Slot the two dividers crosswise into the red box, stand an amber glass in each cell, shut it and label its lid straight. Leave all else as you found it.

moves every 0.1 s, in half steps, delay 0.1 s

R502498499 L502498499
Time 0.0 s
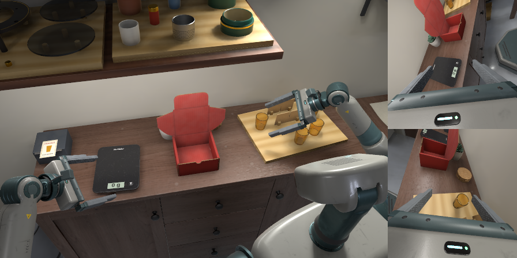C546 R572714469423562515502479598128e679727424 L428699390545566561550538422128e408690272

R507490506499498498500
R516474517498496493497
R528456534497494487500
R543440548495490478466
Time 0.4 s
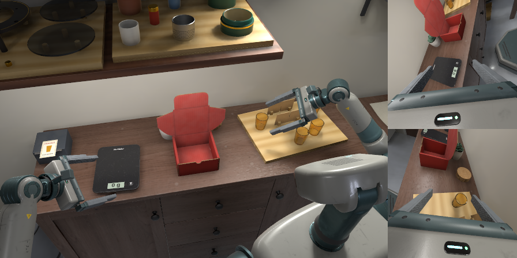C546 R574711472425564513500480598125e678723427 L428699390545566561550538422128e408690272

R556436562495488472500
R568440571494486467460
R573458579493484465460e465398561
R577478584491482463469e474392551
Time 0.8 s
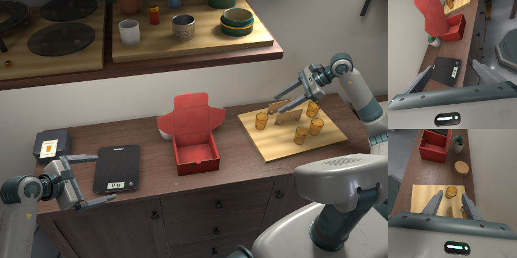C546 R584701483436577504488485598051e673707438 L428699390545566561550538422128e408690272

R577504586491482463500e481392541
R576526590493484463500e484400531
R569546590495486466500e479416526
R562558588495488470500e473426524
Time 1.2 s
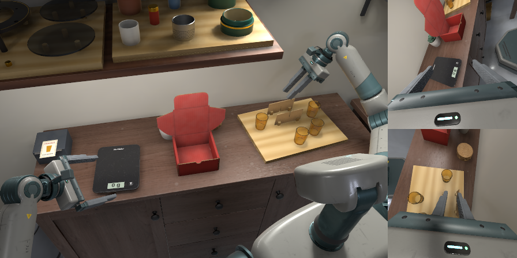C546 R596704498454589493475494597030e670689445 L428699390545566561550538422128e408690272

R550560579498490475500e467442524
R539554566499492479500e468454519 L501498498
R525540546e473472516
R514522524502498492500e483484510
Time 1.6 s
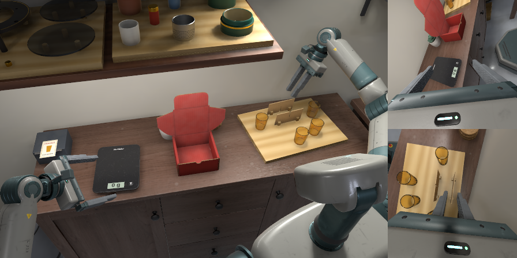C546 R604713510466593489470500595030e665681448 L428699390545566561550538422128e408690272

hold
hold
hold
R499502498
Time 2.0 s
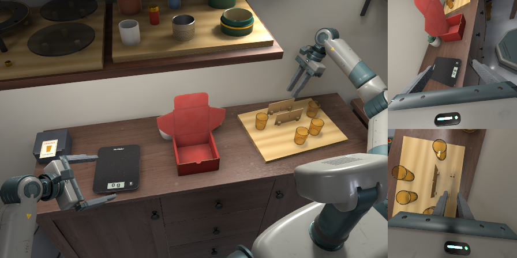C546 R604714512467594489469500595030e664680448 L428699390545566561550538422128e408690272

R495516495
R492532490500500500497
R491546487
R491552487
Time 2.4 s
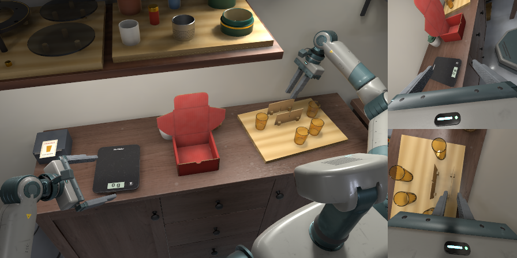C546 R603718511468594490470500595027e665681448 L428699390545566561550538422128e408690272

R492550490
R494544492
R497528495
hold
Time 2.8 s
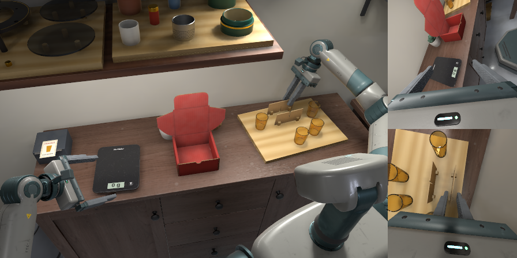C546 R602727509468594489469500595027e667686447 L428699390545566561550538422128e408690272

R501502498
R501498498500500500473
hold
hold
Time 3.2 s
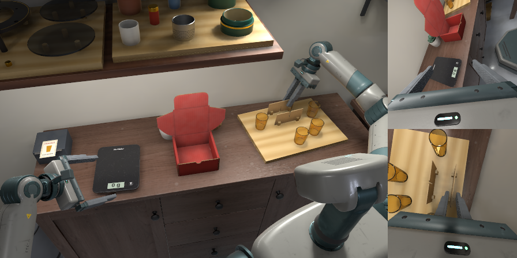C546 R602727509468594489469500595002e667686447 L428699390545566561550538422128e408690272

hold
hold
hold
R500482500
R500462500
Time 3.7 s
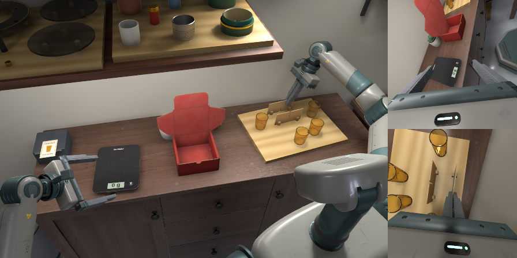C546 R602727509468594489469501595002e667686447 L428699390545566561550538422128e408690272

R500440500
R501426498502502501500
R500422494502510501500
R502428486500520500500
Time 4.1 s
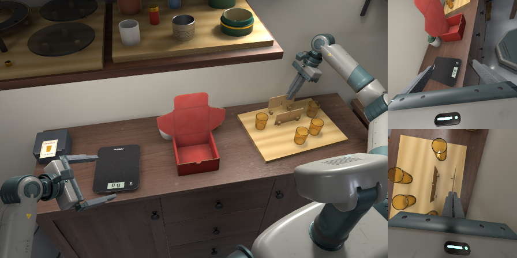C546 R602716509468594490471500596002e666682448 L428699390545566561550538422128e408690272

R501446480499532502500
R502468476499542502500
R501484473499546502500
R501490473500546500500
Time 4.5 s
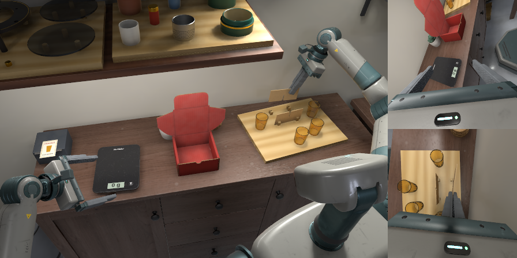C546 R602709506466594498493500600002e671680445 L428699390545566561550538422128e408690272

R501492473500546500500
R501492473500548500500
R501492473499548502500
R503492474499548502500
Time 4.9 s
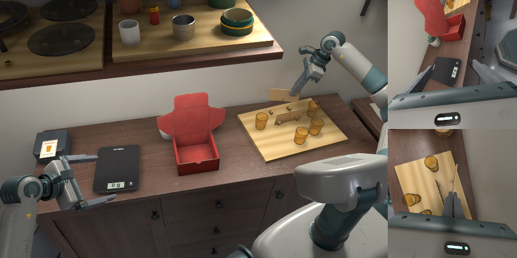C546 R601708502467594506517499599002e676680442 L428699390545566561550538422128e408690272

R503492474498548501500
R503494474498548499500
R503496474500546500500
R503498472500546500500
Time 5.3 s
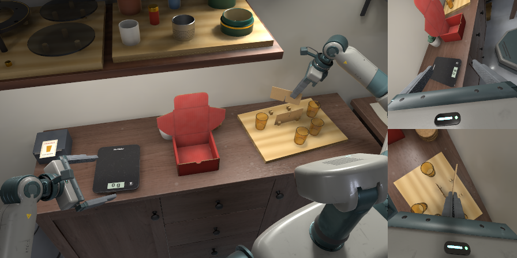C546 R602707497470594516547500588002e682680438 L428699390545566561550538422128e408690272

R503500472499546502500
R504500470499548502500
R505502472500548500500
R505502472498548499500
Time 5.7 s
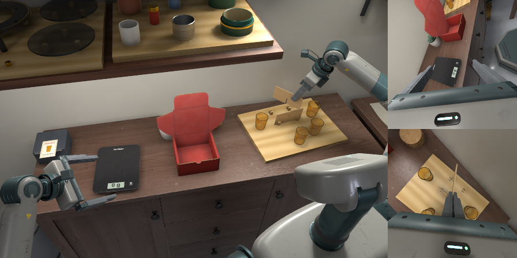C546 R602708493474594523567500574002e684680436 L428699390545566561550538422128e408690272

R503502472498546499500
R503502472500546500500
R506502470500546500500
R506502470500546500500
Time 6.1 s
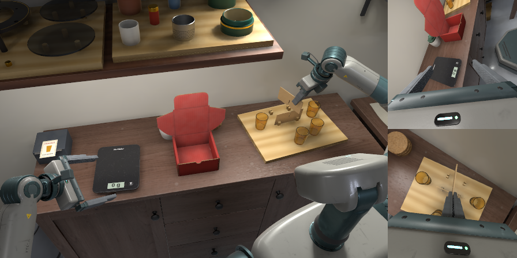C546 R603708488483594530587500550002e685680436 L428699390545566561550538422128e408690272

R505500474500540500500
R503500480500530500500e492492506
R503500488500518500500
hold
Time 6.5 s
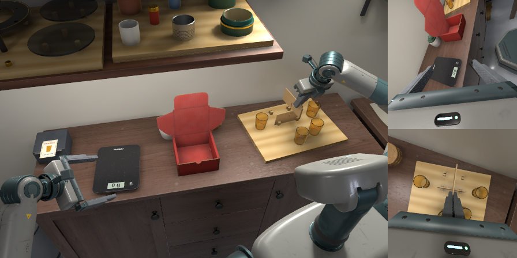C546 R603709485489594532594500533002e684679436 L428699390545566561550538422128e408690272

hold
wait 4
R503498497
hold
hold
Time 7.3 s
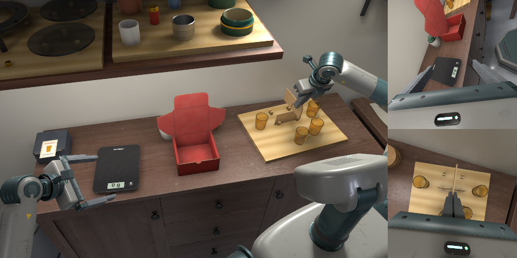C546 R603709485490594533595500531002e684678436 L428699390545566561550538422128e408690272

hold
R501498498
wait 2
R499512496
R496528493
R496544493
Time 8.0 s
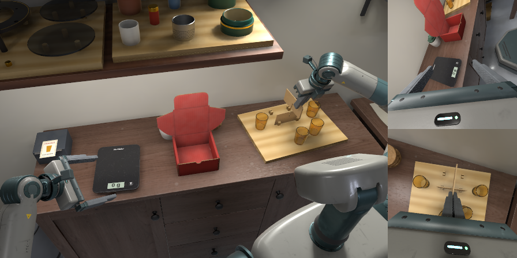C546 R603710484490594533595500531002e684679436 L428699390545566561550538422128e408690272

R499550496
R501546498
R501540498
R501536498
